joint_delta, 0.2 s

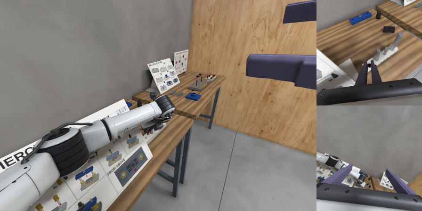R joints 66 47 3 139 -93 80 7, 371 -129 1395, 67 74 -7, 69 -59 42, 128. L joints 79 2 -78 50 -141 86 82, 703 112 967, 49 33 -81, 57 -82 1, 12. Torso joints 401. Base. Head 5 28. Camera 161 9 1398, 88 8 -47, 9 -100 0

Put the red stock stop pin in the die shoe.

L533508512563515560509488 B500500500
